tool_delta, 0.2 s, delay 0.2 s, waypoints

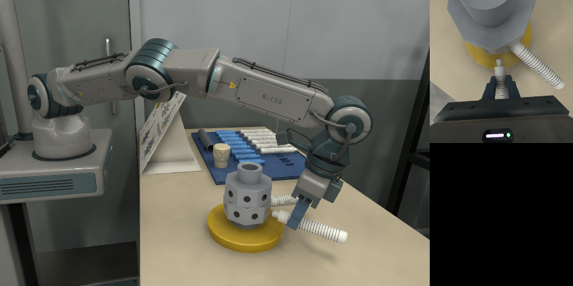R 176 328 496, -22 97 13, 51 0 86, 22. Base. Camera 391, 1 33 94, 100 -4 0

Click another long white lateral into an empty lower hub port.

R510498501499500502478 B500500500
